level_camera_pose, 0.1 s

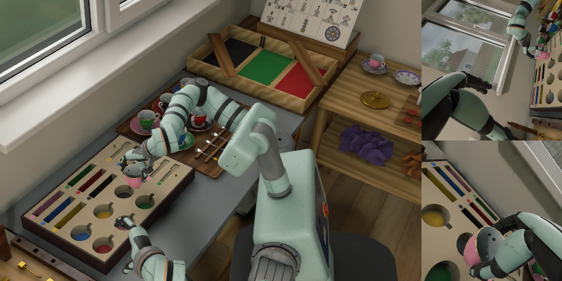R -150 1115 1161, -1 100 2, -85 -2 52, 52, tips 13 6 105, 20 71 106, 6 71 105. L -124 930 741, -54 77 34, 19 50 -85, 81, tips 13 10 103, 18 -89 104, 3 -90 105. Camera 1259, 4 64 77, 100 -7 0
R462779540499600502415498552052t500500500i500500500m500500500 L469733435446577534519550415081t500500500i500500500m500500500

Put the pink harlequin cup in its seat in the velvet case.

R460779527498600503430496571037t501515499i499492500m500492499 L469732435446577534518550416081
